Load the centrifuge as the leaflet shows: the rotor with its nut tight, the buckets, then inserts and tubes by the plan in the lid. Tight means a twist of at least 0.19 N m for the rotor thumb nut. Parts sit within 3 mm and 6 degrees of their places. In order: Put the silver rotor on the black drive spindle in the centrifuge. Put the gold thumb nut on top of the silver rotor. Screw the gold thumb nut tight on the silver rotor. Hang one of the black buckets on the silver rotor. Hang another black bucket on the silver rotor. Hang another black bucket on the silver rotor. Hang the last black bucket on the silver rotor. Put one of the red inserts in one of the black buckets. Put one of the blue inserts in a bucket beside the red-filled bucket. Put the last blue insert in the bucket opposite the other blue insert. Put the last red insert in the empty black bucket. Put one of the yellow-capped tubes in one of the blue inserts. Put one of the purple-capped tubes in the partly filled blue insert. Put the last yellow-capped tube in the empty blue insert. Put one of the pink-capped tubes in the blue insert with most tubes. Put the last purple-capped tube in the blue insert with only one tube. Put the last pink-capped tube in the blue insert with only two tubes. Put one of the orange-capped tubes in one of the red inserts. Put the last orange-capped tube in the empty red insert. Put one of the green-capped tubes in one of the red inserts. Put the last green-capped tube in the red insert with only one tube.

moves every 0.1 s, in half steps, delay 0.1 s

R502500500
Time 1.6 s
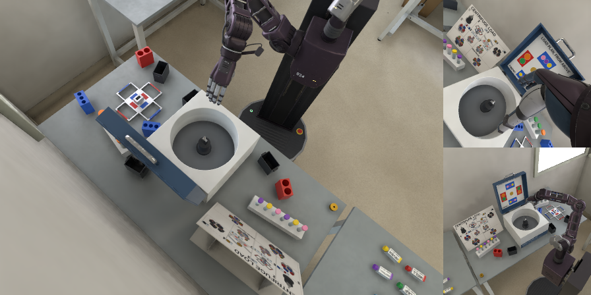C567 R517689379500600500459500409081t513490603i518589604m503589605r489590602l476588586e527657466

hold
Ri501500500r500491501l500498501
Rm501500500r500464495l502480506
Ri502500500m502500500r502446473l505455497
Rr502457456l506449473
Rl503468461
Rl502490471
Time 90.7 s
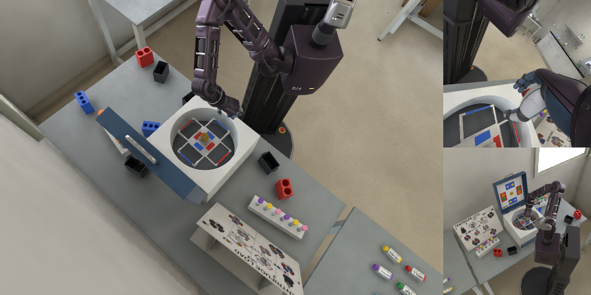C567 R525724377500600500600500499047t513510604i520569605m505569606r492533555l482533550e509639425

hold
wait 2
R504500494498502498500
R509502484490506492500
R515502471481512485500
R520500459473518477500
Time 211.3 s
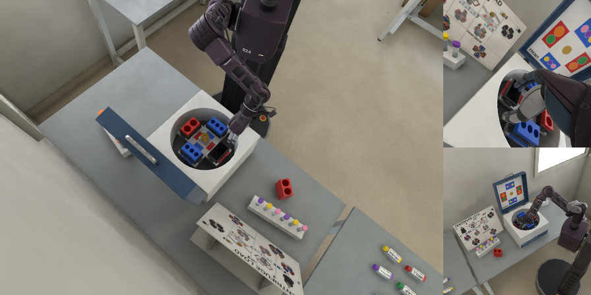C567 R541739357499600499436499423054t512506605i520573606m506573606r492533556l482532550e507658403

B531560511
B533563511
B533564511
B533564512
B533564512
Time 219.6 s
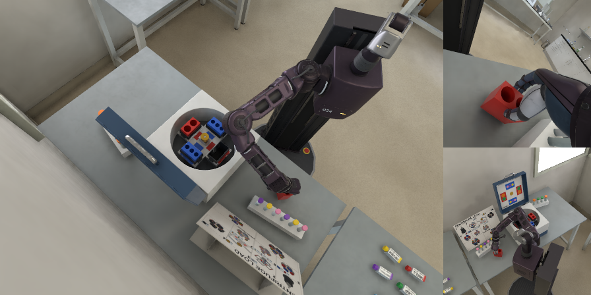C567 R594778321500600500599500515037t513512605i520561605m505561605r492533553l483533548e531705357

R502480502r500500498
R502470502r500500498l500500498
R502466502e496476502
R502466502r500500498l500501498
R504472500
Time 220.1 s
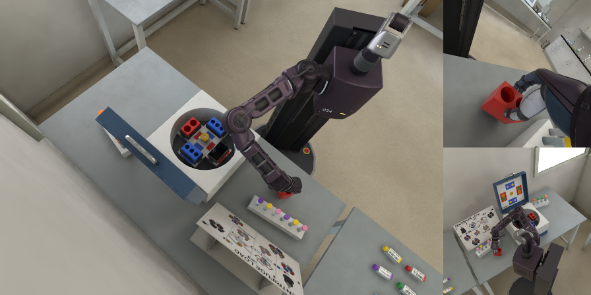C567 R594772321500600500599500515037t513511605i520561606m505561605r492533551l482533545e530700358

R502480500
R502490500r500501498l500501499
hold
hold
hold
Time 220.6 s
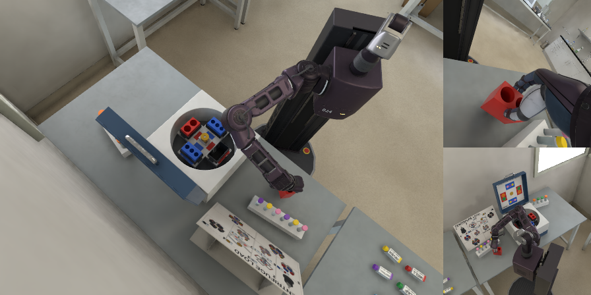C567 R594769321500600500599500515037t513511605i520561606m505561605r492534548l482534543e529699358

Rr499501499l500501499
R502496502
R502490502
R500480502
R492464506500504500500
R482450509500508500500
R465434516500512500500
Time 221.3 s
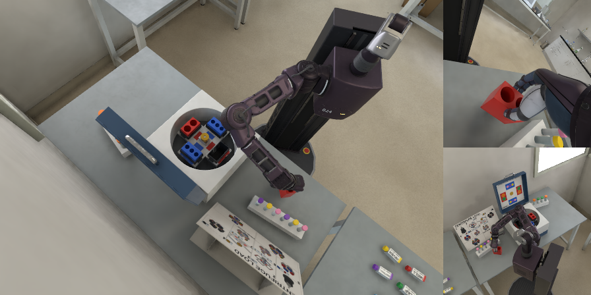C567 R593764321500600500599500514037t513511605i520561606m505561605r491535547l482535543e527697361

R451422524500518500500
R439416529500524500500e460464586
R432416535500528500500
R424418536502530500500
R420424538502530500500
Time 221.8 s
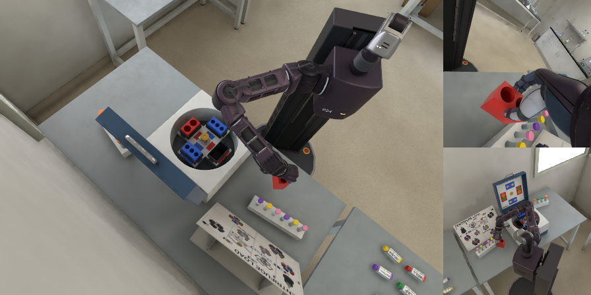C567 R579745328500600499600500496037t513511605i520561606m505561605r491535547l482535543e518690382

R416428538502532500500
R414432540502534502500
R410440542502534502500
R408448542502534500500
R420464534502528500500
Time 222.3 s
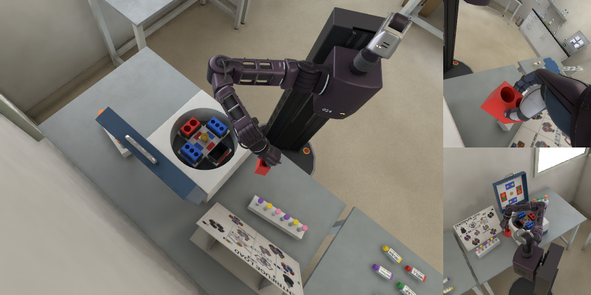C567 R557729337500600500595500469037t513511605i520561606m505561605r491535547l482535543e515693407

R435476527504524500500
R447484522504520500500
R445490521502518500500
R435496525500520502500
R421504528502524502500
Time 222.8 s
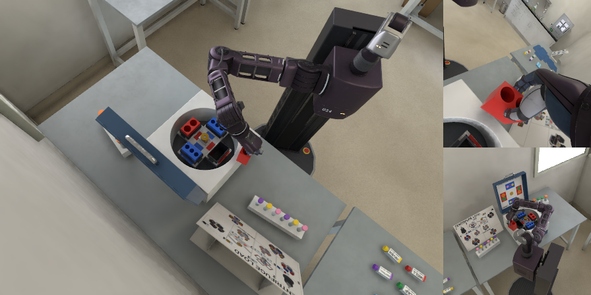C567 R541724344501600501587499451037t513511605i520561606m505561605r491535547l482535543e516697417

R419514528502524500500
R425524526502520500500
R439528519500514502500
R453530514500510502500
R470526507500506502500
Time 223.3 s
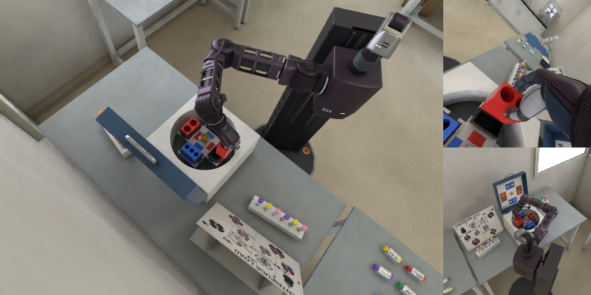C567 R523729350502600502578500437037t513511605i520561606m505561605r491535547l482535543e518697425

R484520503500504500500
R494510502
hold
R502500500
hold
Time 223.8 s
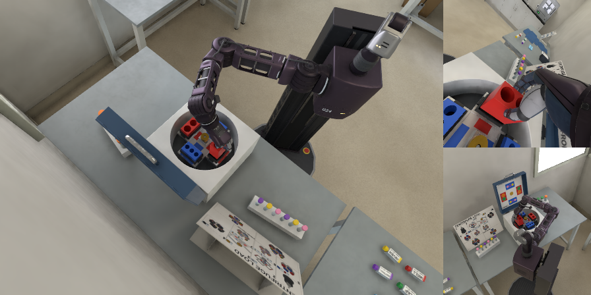C567 R520733351502600502576500436037t513511605i520561606m505561605r491535547l482535543e518697426

hold
hold
hold
R504498496
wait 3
R500500500
R500502500
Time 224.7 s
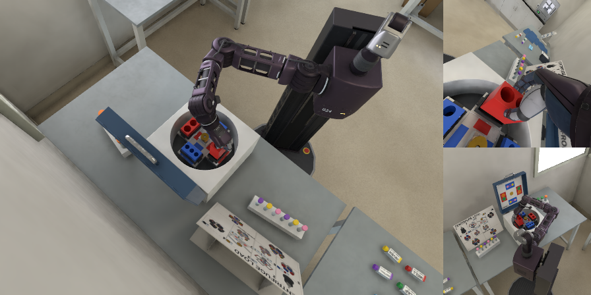C567 R520733351502600502576500436037t513511605i520561606m505561605r491535547l482535543e518697426

R500508500
R502510500
R502514500e500494504
R502516500e498494502
R502520498e500496502
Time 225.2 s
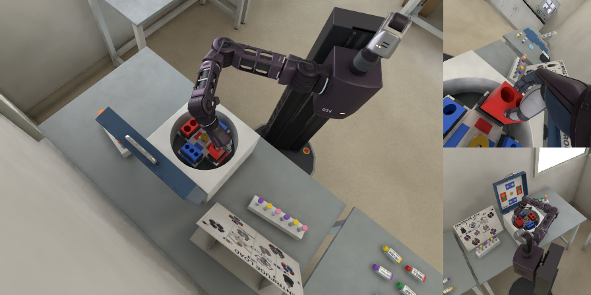C567 R520736351502600502576500436037t513511605i520561606m505561605r491535547l482535543e518696426

R502528500500502502500
R502542498
R504556500
R504558498t503525494i499489497m499488497r500501500
R502550500
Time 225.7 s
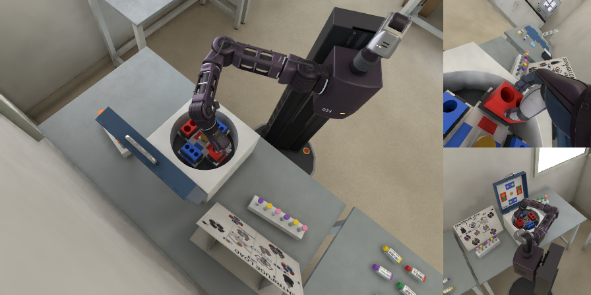C567 R520746351501600502576500435037t513511605i520561606m505561605r491535547l482535543e518696426

R502534500
R502522500
R504512500
R502506498
hold
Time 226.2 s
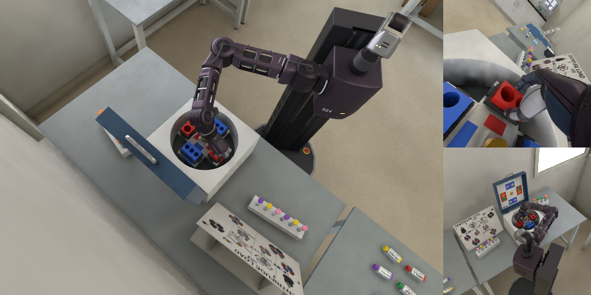C567 R520753351501600501576500435037t514512604i520561605m505561606r491536547l482535543e518696425

hold
Rt501518497i499491498m500491497
Rt500506499i500497499m500497499
R502498500t500499500i500501500m500501500
R502496500t500497500i500503500m500504500
R502490500t500496500i500505500m500505500
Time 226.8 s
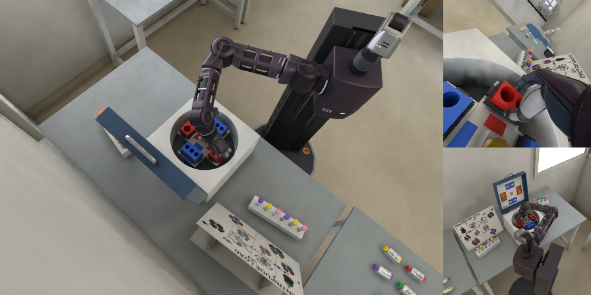C567 R520753351501600501576500435040t513509604i521562605m505562606r491536547l482535543e518696425

R504484498t500492500i500511500m500512500r500500503l500499503
R506472496500502500500t499495500i500509500m500509500r500499503
R512464491500504500500t499499500r500498506l501498505
R527462477500508500500t499502500i499501500m500501499r500499503l500499502
R546468460500512500500r500500503
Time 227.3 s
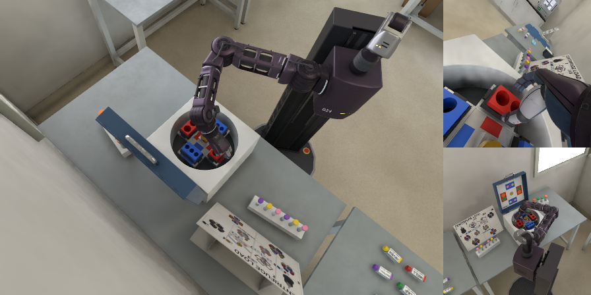C567 R521747350501600501575500434057t513504605i521573605m505573606r491534552l482534547e518696425

R567476441500518500500t500502500r500500502l500500501
R581486430500522500500
R590496422500526500500r500500502
R592504420498526500500l500500501
R594512418498526500500r500500501l500500501
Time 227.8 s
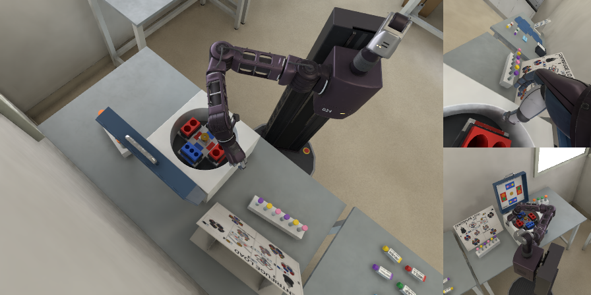C567 R538743335501600502562501422054t513506605i520573605m505573605r491534555l482533548e516696414

R594516420498526500500
R592520420498526500500l501500501
R592524420498524500500e503508396
R592526420500524500500
R592526420498526502500
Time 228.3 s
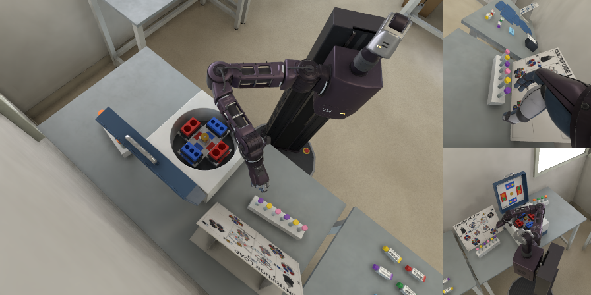C567 R560748315501600501545500411054t513506605i520573605m505573605r492534555l482533549e516698390

R592530422498526502500
R592530422498526502500
R590530424500528502500
R588530424500528502500e563522389
R579530434498526502500
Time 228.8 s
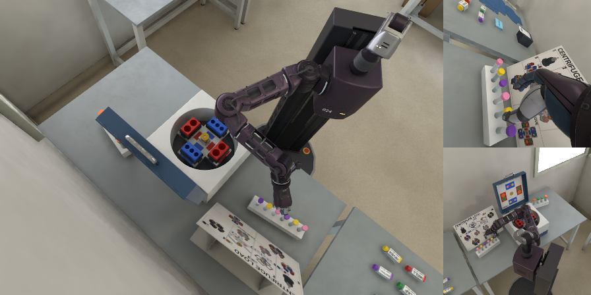C567 R582755297501600501524501403054t513506605i520573605m505573605r492534555l482533549e527704361

R569528441498522502500
R554526455498518502500
R542522464500514500500
R527518477500510500500
R517514489
